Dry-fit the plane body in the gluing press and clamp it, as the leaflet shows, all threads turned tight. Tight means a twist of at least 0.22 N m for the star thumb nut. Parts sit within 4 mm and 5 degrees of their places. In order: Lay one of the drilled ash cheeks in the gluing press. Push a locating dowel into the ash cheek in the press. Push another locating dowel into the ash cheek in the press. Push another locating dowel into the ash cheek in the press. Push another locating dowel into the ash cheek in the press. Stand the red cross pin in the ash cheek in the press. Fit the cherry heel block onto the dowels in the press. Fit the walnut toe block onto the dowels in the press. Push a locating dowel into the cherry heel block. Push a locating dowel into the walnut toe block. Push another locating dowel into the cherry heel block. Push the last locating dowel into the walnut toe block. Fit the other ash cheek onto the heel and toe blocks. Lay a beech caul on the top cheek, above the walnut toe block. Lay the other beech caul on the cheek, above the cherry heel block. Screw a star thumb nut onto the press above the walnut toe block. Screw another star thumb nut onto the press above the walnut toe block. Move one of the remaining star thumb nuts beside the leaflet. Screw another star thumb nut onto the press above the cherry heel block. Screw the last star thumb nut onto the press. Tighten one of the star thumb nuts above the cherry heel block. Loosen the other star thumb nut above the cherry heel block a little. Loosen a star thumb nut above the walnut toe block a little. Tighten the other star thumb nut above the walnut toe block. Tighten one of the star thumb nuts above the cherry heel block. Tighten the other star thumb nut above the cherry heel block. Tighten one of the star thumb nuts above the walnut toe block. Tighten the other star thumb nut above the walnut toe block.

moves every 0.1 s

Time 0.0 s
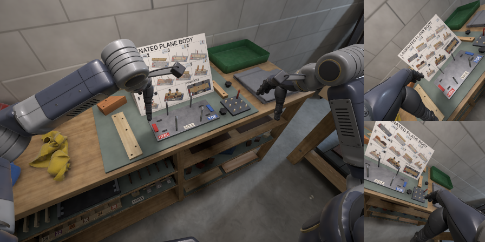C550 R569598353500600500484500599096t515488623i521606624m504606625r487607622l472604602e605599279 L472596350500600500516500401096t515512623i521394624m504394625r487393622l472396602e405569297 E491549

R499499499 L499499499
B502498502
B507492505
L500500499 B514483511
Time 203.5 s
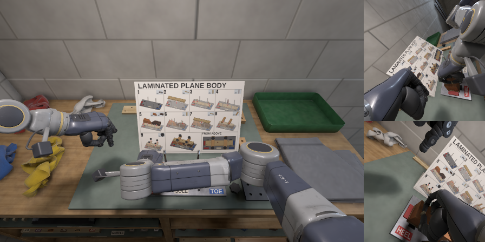C546 R469639323499600505499495600002t517533606i520556608m507545563r490543556l478542551e547598307 L444606329516599507422517439000t521456580i517453624m506457574r490459566l478461560e371562247 E500546

Rt499488501i497515500m500499505r500498503l500499501
Rt498485500i497519499m500500506r500498507l501498505
Rt499490499m500500506r500498506l501499504
Rm499499505r500500502l501499506
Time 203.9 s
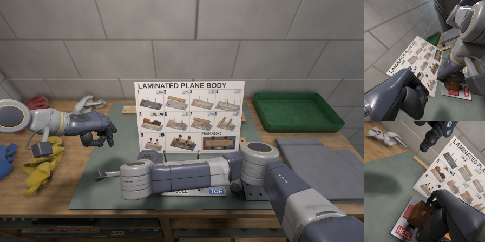C546 R469640323499600505499495600026t516518607i517574608m507545569r490540562l478540554e547598307 L444606329516599507422517439000t521456580i517453624m506457574r490459566l478461560e371562247 E500546

Ri499502500m499499504r500500502
Rm500499503l500499504
R501497499m500500502r500499503l500500502
R501491499r500500502
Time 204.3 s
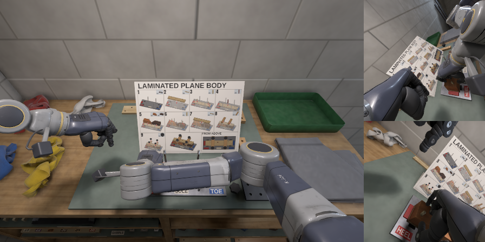C546 R469640323499600505499495600027t516518606i516576608m506544573r490540564l478539559e547598307 L444606329516599507422517439000t521456580i517453624m506457574r490459566l478461560e371562247 E500546

R503483499r500500502 L502501498
R508475498500501500500 L508506496
R516473497500502500500 L516512494
R526479497500504500500e516494504 L525519492
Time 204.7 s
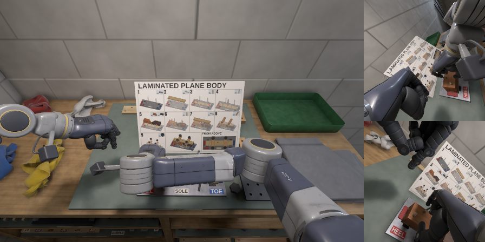C546 R472630322499600505500495600027t516518606i516576608m506544574r490540566l478539560e549596308 L447609328516599507422517439000t521456580i517453624m506457574r490459566l478461560e372562248 E500546

R536488497499506500500e525499501 L532525490
R545496497499507500500e534505496 L534528489
R550500496499507500500e540508491 L534527489
R552501495499507499500e542508487 L529523490
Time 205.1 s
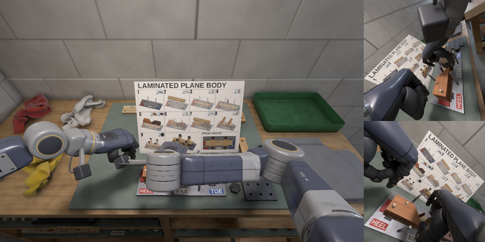C546 R488627321499600504509496600027t516518606i516576608m506544574r490540566l478539560e563597307 L459619324516599506422516439000t521456580i517453624m506457574r490459566l478461560e373562257 E500546

R552501495499508499500e542507484 L522519492
R552501494499508499500e543505482 L513515495
R551500493499508500500e544504478 L506512497
R551499492499508500500e544503474 L502507498
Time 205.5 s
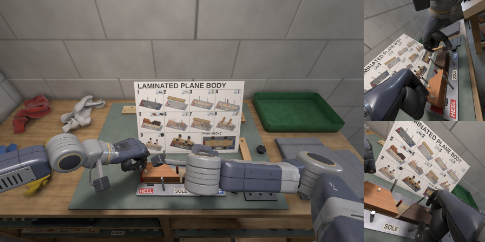C546 R513628319499600503522497598027t516518606i516576608m506544574r490540566l478539560e582600298 L467628322516599507422517439000t521456580i517453624m506457574r490459566l478461560e374565262 E500546

R551498491499507499500e543500470
R551499491499507499500e543498465
R550502491498507500500e542497459
R544509492499507500500e537497458
